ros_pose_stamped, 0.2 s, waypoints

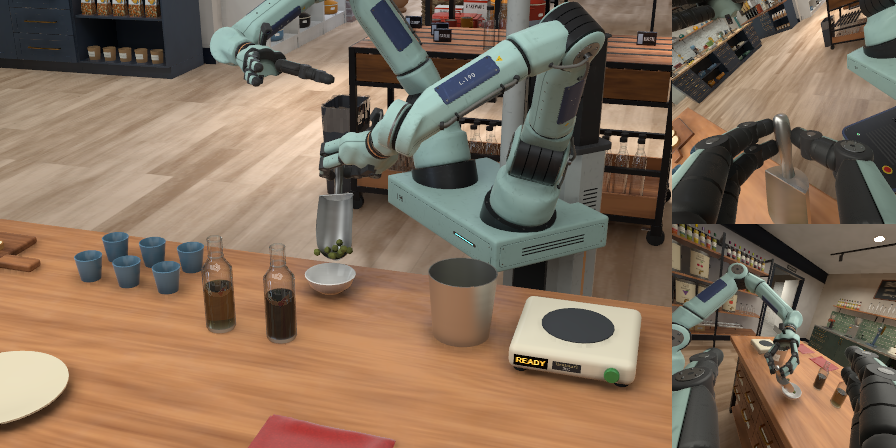R 541 -25 350, -14 99 -7, 97 15 20, 152, tips 0 -92 177, 15 90 178, -15 90 178. L 527 191 199, 5 -85 -53, -92 16 -35, 15, tips 0 18 176, 15 -20 178, -15 -17 177. Camera 1265 1777 804, -38 -84 -38, -91 42 -2
right_pose: {position: {x: 0.5410, y: -0.0247, z: 0.3503}, orientation: {x: -0.419, y: -0.599, z: -0.497, w: 0.467}}
right_gripper: {position: 0.1523}
right_thumb: {thumb_x: 0.0000, thumb_y: -0.0918, thumb_z: 0.1767}
right_index: {index_x: 0.0152, index_y: 0.0901, index_z: 0.1782}
right_middle: {middle_x: -0.0152, middle_y: 0.0901, middle_z: 0.1782}
left_pose: {position: {x: 0.5275, y: 0.1915, z: 0.1994}, orientation: {x: 0.495, y: -0.720, z: 0.417, w: 0.251}}
left_gripper: {position: 0.0147}
left_thumb: {thumb_x: 0.0000, thumb_y: 0.0184, thumb_z: 0.1761}
left_index: {index_x: 0.0152, index_y: -0.0205, index_z: 0.1781}
left_middle: {middle_x: -0.0152, middle_y: -0.0171, middle_z: 0.1775}

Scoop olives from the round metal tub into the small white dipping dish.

right_pose: {position: {x: 0.5408, y: -0.0247, z: 0.3504}, orientation: {x: -0.419, y: -0.600, z: -0.497, w: 0.468}}
left_pose: {position: {x: 0.5500, y: 0.1989, z: 0.2098}, orientation: {x: 0.528, y: -0.677, z: 0.407, w: 0.312}}
left_gripper: {position: 0.0004}
left_thumb: {thumb_x: 0.0000, thumb_y: -0.0022, thumb_z: 0.1672}
left_index: {index_x: 0.0152, index_y: -0.0029, index_z: 0.1716}
left_middle: {middle_x: -0.0152, middle_y: -0.0016, middle_z: 0.1708}
